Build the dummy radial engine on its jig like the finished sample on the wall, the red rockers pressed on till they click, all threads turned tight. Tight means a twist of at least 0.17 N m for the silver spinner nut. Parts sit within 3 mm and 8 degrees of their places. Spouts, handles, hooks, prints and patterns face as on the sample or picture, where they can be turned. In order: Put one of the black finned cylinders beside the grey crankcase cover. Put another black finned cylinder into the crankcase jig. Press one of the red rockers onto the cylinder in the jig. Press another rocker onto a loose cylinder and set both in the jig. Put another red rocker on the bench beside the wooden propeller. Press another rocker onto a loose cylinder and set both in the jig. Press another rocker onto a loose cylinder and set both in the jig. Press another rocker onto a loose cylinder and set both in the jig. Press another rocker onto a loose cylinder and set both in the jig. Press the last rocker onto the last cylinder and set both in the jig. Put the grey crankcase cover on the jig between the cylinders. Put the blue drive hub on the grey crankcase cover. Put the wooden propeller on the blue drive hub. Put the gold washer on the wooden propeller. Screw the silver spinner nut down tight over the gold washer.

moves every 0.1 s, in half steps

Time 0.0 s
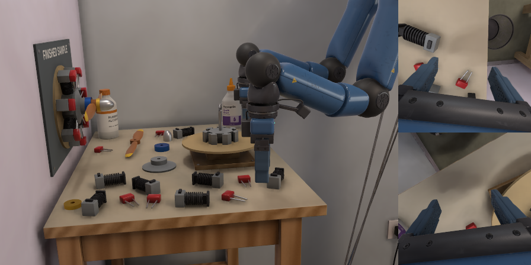C514 R538583592500600500481500402094e612543616 L532583478500600500481500402094e602547510

hold
R501500508 L499500506500502500500
R500500518 L496500518500504500500
R500502550 L488500547500512500500
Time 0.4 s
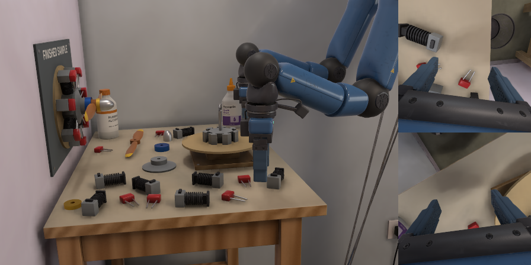C514 R538583595500600500481500402094e612543616 L531583481500600500478500402094e602547510

R503502589 L481502584500522500500
R509504614 L480504610500530500500
R517504621 L487504619500536500500
R526504614500498500500 L497504617500538500500
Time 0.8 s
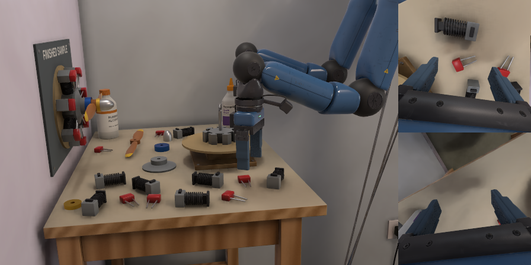C514 R540584619500600499481499402094e616546624 L528584505500600499455500410094e603548517

R536504599502496500500 L511504606502538500500
R546504583502490500500 L524504592502538500500
R554504567502482500500 L536506583502538500500
R564504551502478500500 L549506573502538500500
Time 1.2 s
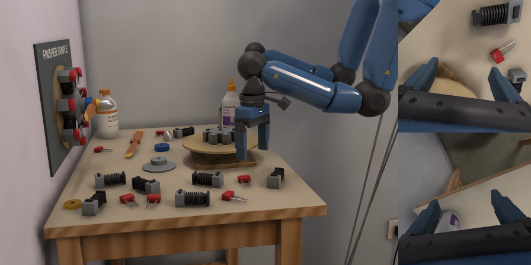C514 R551585637500600500491500400094e626549630 L534585525500600500432500427094e609550522

R574506538500476500500 L560504564500538500500
R584506525500474500500 L576504552500538500500
R593504510502474498500 L587504542502538500500
R604504491502476498500 L601506531502538500500
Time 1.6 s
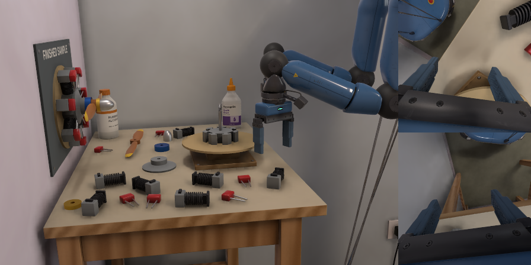C514 R567586641500600500508500400094e643552629 L548586535500600500415499447094e624552523

R614504476500476500500 L612506521500536498500
R615504466500476500500 L618504509500528498500
R610504460500478500500 L615504503502520500500
R585504465500484498500 L589504499502512500500
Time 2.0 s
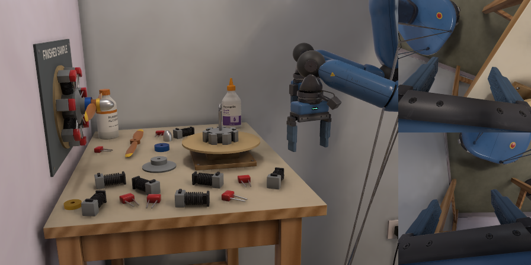C514 R595587633499600500528500404094e669550626 L576587538499600500405499468094e648550517

R551502478500492498500 L553502497500504498500
R519502490498496500500 L520502499
R502502496 L502502500
R496502499500500498500
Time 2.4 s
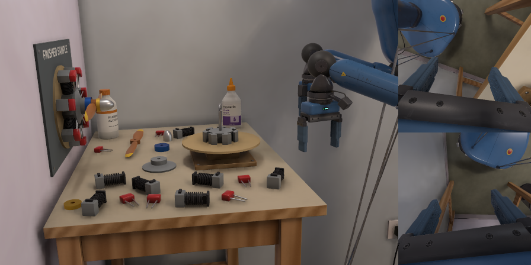C514 R599587631499600500530500405094e677548626 L581587538500600500405500469094e655548514

R498500500 L500500500
hold
hold
hold
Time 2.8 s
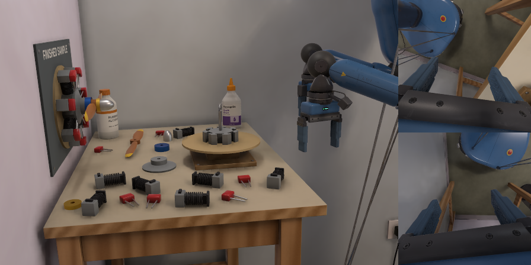C514 R599587631500600500530500405094e676548626 L581587537500600500405500469094e654548514

R502500500 L502500500
hold
hold
hold
hold
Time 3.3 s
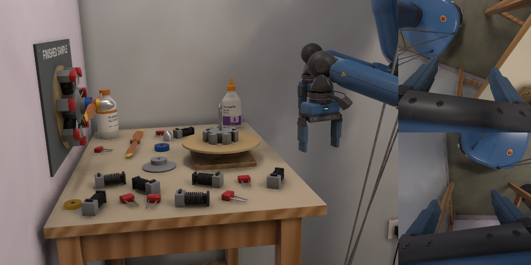C514 R599587631500600500530500405094e677548626 L581587538500600500405500469094e655548514

B502500501
B506500504
B512500508
R496500499 B519501513
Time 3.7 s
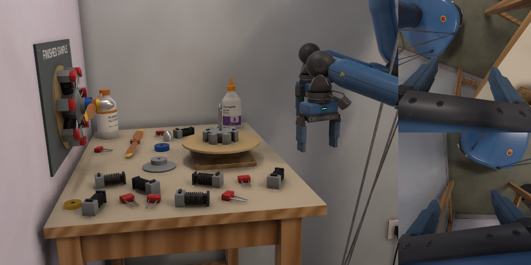C514 R596587631500600500532500405094e673548627 L579587537500600500406500467094e653548514

B525501516
B529501519
B533502522
B537502525
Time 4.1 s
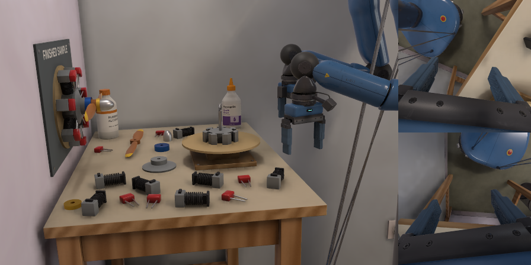C514 R580587629500600500537500407094e658548629 L569587534500600500407500462094e644548515

B540502527
B541502528
B542503528
B542502528
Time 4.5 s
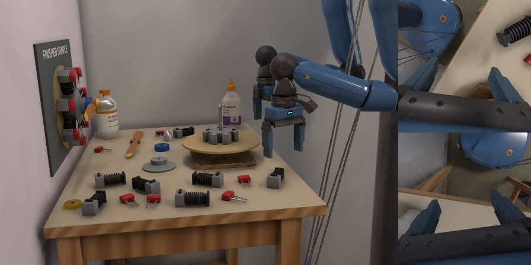C514 R558587624500600500545500411094e635548631 L554587529500600500411500454094e631548517

B541502528
B539502527
B537502524
B533502522
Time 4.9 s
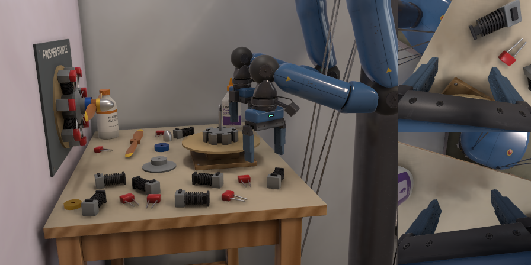C514 R534587617500600500553500415094e612548631 L539587522500600500415500447094e618548517

B529501520
B524501516
B519501512
B512501509
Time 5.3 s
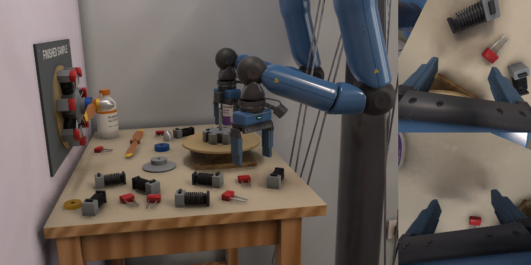C514 R523587613500600500556500417094e598548630 L532587518500600500418500443094e609548516

B506500505
hold
hold
hold
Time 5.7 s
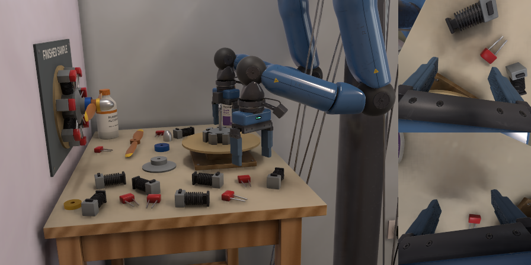C514 R521587612500600500557500418094e596548630 L531587517500600500418500442094e608548516

hold
hold
hold
R500490500e500490500 L500490500e500490500
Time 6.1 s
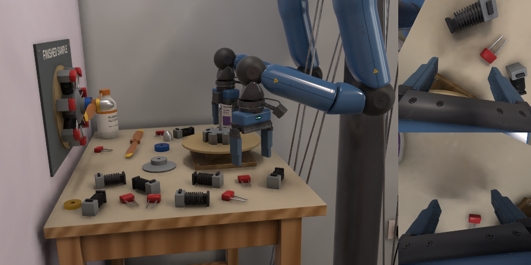C514 R521587612500600500557500418094e596548630 L531587517500600500418500442094e609548516

R502472501e500472500 L502472501e500472500
R502458501e500460500 L502458501e500460500
R500456500e498458499 L500456500e500458500
R500460500e500458500 L500460500e500458500
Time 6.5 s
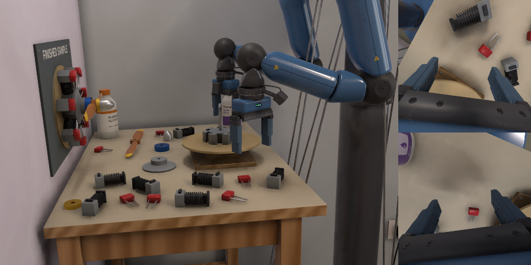C514 R521578612500600500557500418094e596541630 L531578517500600500418500442094e608540516

R500472500e502468501 L500472500e502468501
Re502486501 Le500486500
hold
hold
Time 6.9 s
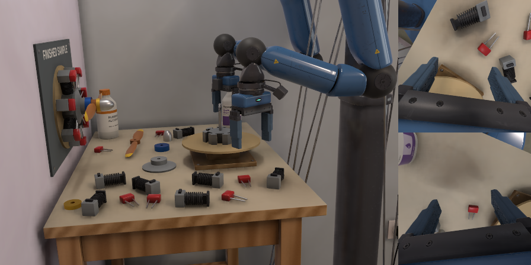C514 R521575612500600500557500418094e597536630 L531576517500600500418500442094e609536516

hold
hold
R492506499500508500460 L493500497500500500496
R478516499500520500460 L481500489
R449530501500548500460 L455500478
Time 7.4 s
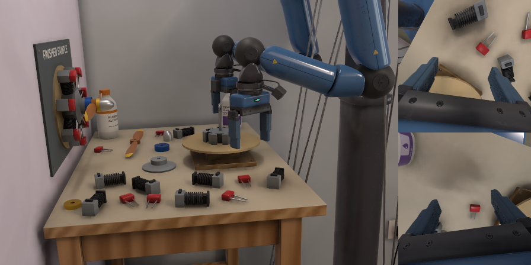C514 R520577612500600500553500415094e595537629 L530576517500600500418500442094e606537516

R422538502500574500500 L430502466500498500500
R406530508500590500500 L408504456502490501500
R399516514500598500464 L396504449503484503500
R401504521500602500500 L394504448505476504500
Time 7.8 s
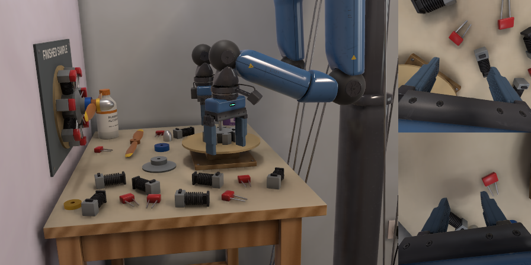C514 R503583613501600500498500400058e577540625 L514577509500600502421501438090e587540517

R406498528502604501500 L396504449504470506500
R411498537501604503500 L395504450505466509500
R413504542501602503500 L395502450505466509500
R414512549502602501500 L395502450505466509500
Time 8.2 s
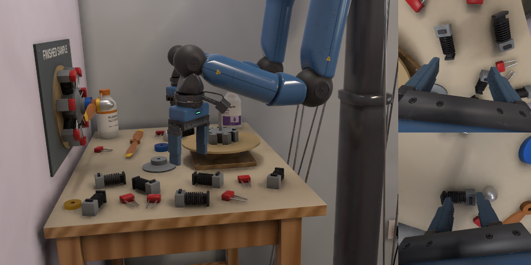C514 R480584621500600500421500438044e558540623 L487578496494600505440500420090e566539512

R416518554500602500500 L393504450505464509500
R424522556499596502500 L392506449503464508500
R436524554501584503500 L392506449502466510500
R460522539502556501500 L393506450502466510500
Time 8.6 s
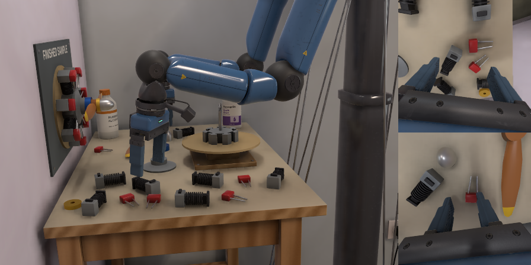C514 R463589634500600500400501506044e542536626 L463579484487599506463500407090e547533505

R482516520502530501500 L397508451502468510500
R494508508 L403516456500474509500
R499502502499502502500 L414526461499482506500
L441526475500490504500
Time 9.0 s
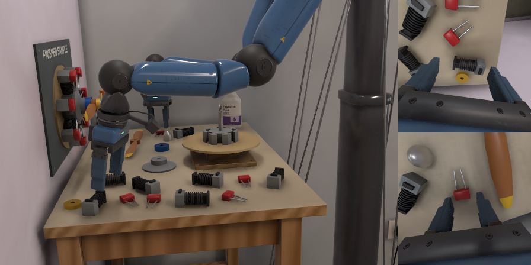C514 R460591636500600500402500519044e539535627 L444582475481598504480500402090e529522498

R501500498500500500500 L469520490
L489510500
L497502501
hold
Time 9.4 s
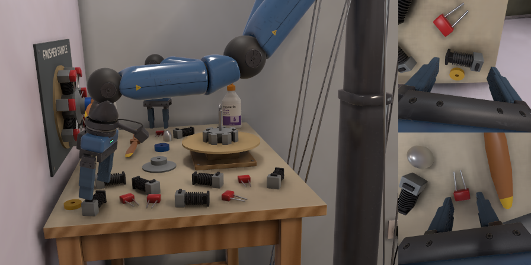C514 R460592636500600500402500520044e539535627 L438586473480598504483500401090e525518497

hold
R503502499 L501506503
R505506498500502500500 L501512503
R505512498 L498522504
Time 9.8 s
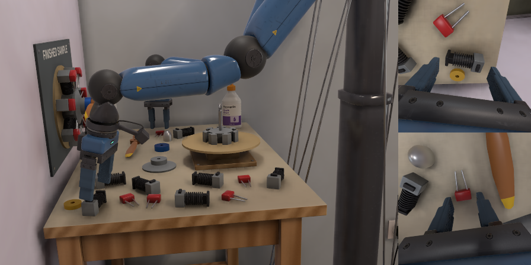C514 R461592636500600500402500520044e540535627 L438587473480598504483500401090e525518497

R503516499500502500500 L497530503
R502520501 L495534502
R500520500 L495536502
R500518500 L495532502
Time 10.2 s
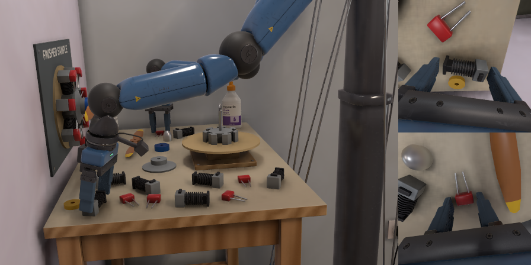C514 R461596636500600500402500521044e540535627 L437594473480598504483500401090e522515496

R500514500 L496526500
R500508500 L498514499
hold
hold
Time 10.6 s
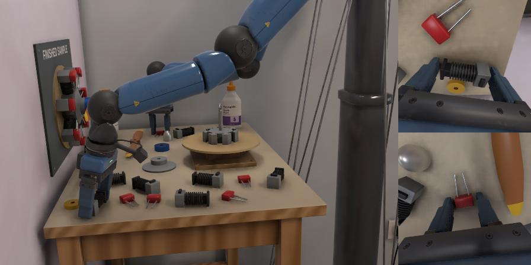C514 R461598636500600500402500521043e540535627 L436597473479598504483500401090e519513495

R500500500500500500460 L502498501500500500460
R500496500500502500460 L503490499500500500460
R499496502500502500460 L503490499500500500460
L502494501500500500460
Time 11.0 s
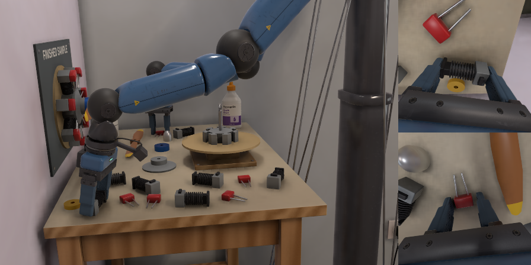C514 R461598636500600500402500522044e540535627 L436596473479598504483500401076e521515496

L502500501500500500490
R501498498500500500468 L500500500500500500490
L498498499500500500490
hold
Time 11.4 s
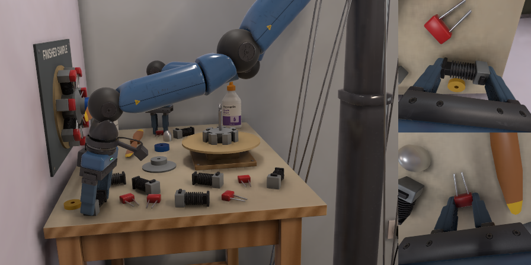C514 R461597636500600500402500522030e540535627 L437596474479598503483500401075e521514496

L500498500
hold
hold
hold
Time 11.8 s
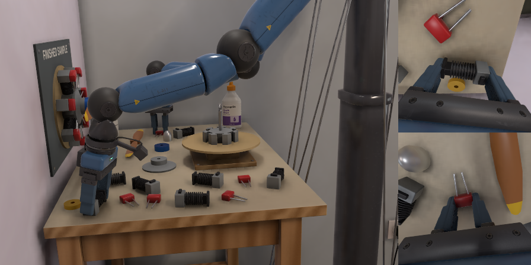C514 R461597636500600500402500522030e540535627 L436596474479598503483500401075e521514496

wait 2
L500500500
L504498502
L507490508
L520480520
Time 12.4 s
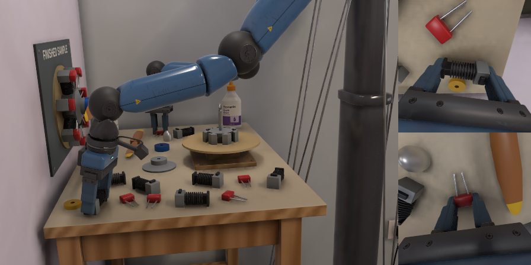C514 R461597636500600500402500522030e540535627 L437595474479598503483500401075e522516497

L536466536
L549458551
L563454568
L573458581
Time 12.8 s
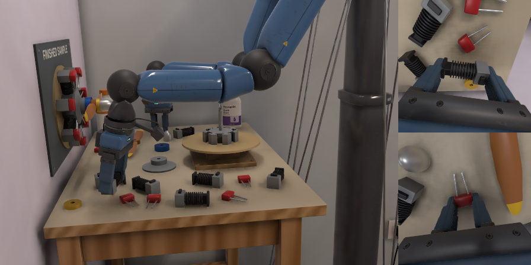C514 R461597636500600500402500522030e540535627 L445588483479598503483500401075e537528504

L574476588501500498500
L571496589
L567510590
L564518586
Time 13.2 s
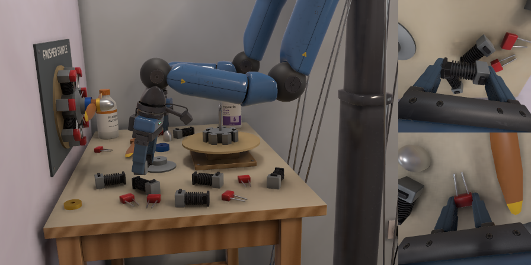C514 R461597636500600500402500522030e540535627 L463584504479598503483500401075e554536513

L552528574
L537536559
L521532536
L509520515
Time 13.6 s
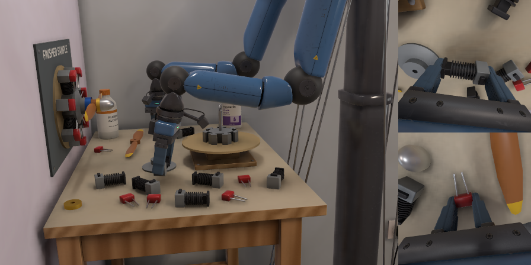C514 R461597636500600500402500522030e540535627 L471591517480598503483500401075e563539516

hold
L500502500
hold
hold
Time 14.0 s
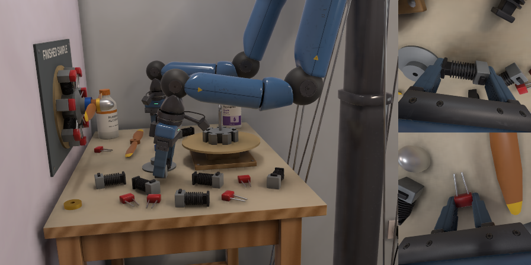C514 R461597636500600500402500522030e540535627 L472592518480598504483500401075e564539516

L499502502
L499508502
L502512501499500502500
L503516499
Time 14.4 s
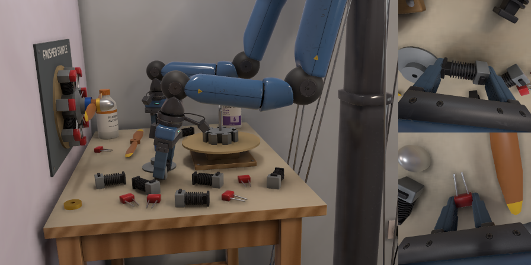C514 R461597636500600500402500522030e540535627 L472594518479598503483500401075e564539516

L500514500
L500508500500500500512
hold
hold
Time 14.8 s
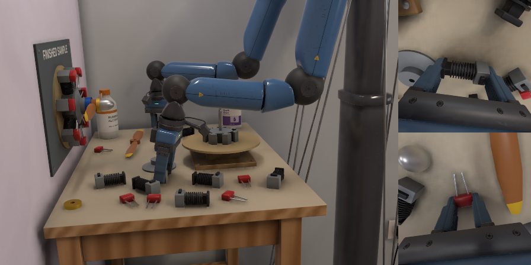C514 R461597636500600500402500522030e540535627 L472596518479598503483500401075e564539516

hold
hold
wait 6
L498500499
hold
